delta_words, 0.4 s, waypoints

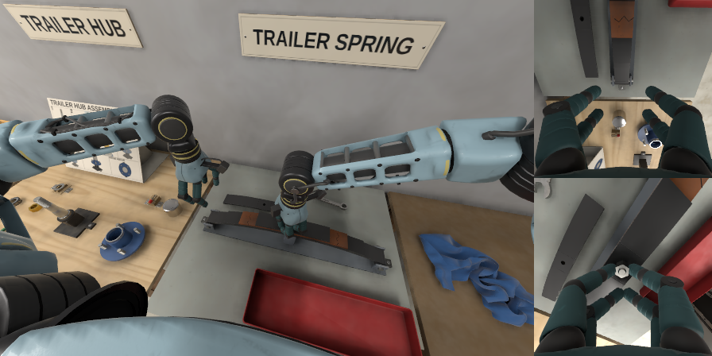R 60 475 230, 0 100 1, 38 0 -92, 12, tips 19 -15 131, 19 14 131, -19 7 128, -19 -6 128. L -174 400 295, 0 100 0, -23 0 -97, 57, tips 19 37 131, 19 -36 131, -19 -36 131, -19 37 131. Base. Camera 611, 0 76 65, 100 0 0

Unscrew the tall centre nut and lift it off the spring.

R right 15 up 1 near 12 ccw 62 close 12t500506498i500493497m500499500r500500499 L right 0 open 1t500501500i500500500m500500500r500500500 B500500500
